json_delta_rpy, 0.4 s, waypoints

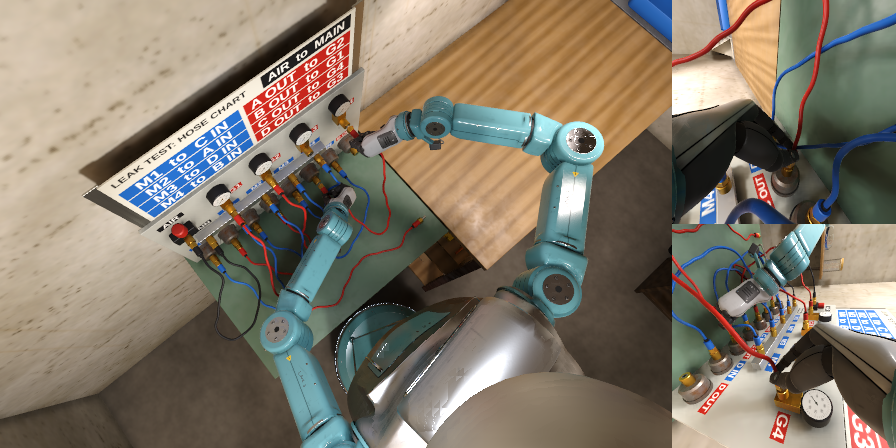R 558 -242 1134, 68 0 -74, 0 100 0, 0, tips 16 37 124, 16 55 126, 7 43 73. L 546 -131 938, 69 10 -72, 1 99 14, 0, tips 16 -34 124, 17 -53 126, 7 -44 74. Base. Camera 236 106 2104, 19 -16 -97, -64 -77 0

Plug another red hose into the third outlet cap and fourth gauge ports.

{"right": {"position": {"x": 28.1, "y": -4.2, "z": 2.9}, "rotation": {"roll": 0.0, "pitch": -0.6, "yaw": -0.2}, "thumb": {"thumb_x": 1.4, "thumb_y": 23.1, "thumb_z": -9.2}, "index": {"index_x": 4.5, "index_y": -24.9, "index_z": -11.1}, "middle": {"middle_x": 0.0, "middle_y": 0.0, "middle_z": -4.3}}, "left": {"position": {"x": 24.6, "y": 5.6, "z": -0.7}, "rotation": {"roll": 0.1, "pitch": -0.2, "yaw": 0.1}, "thumb": {"thumb_x": -0.5, "thumb_y": -8.2, "thumb_z": -2.1}, "index": {"index_x": 0.5, "index_y": 6.2, "index_z": -2.7}, "middle": {"middle_x": 0.0, "middle_y": 0.0, "middle_z": -2.0}}, "base": {"forward": -0.6, "left": 0.1, "turn_left": 0.0}}
